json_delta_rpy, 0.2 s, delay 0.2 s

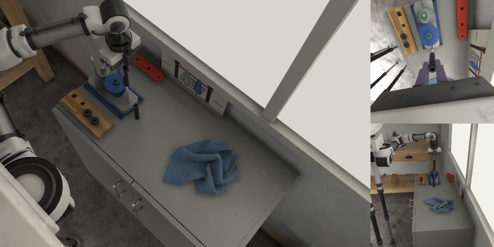R 638 190 238, 0 0 -100, 100 2 0, 17. Base. Camera 292 -294 1081, 37 25 -90, 67 -73 7

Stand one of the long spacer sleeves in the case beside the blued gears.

{"arm": {"position": {"x": -0.3, "y": 0.6, "z": -2.1}, "grip": 0.00}}
